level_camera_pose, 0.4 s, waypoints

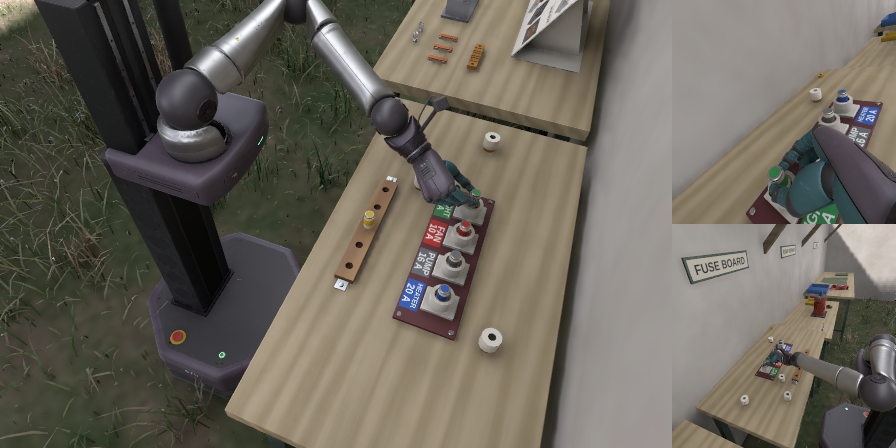R 285 780 675, 80 60 -1, -1 0 -100, 8, tips 16 30 124, 16 62 125, 7 45 63, -10 43 56, -22 42 51. Base. Camera 848, 0 79 61, 100 0 0
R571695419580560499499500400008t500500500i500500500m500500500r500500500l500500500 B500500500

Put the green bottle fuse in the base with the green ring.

R571695419580560499499500400000t500511497i502489497l501499500
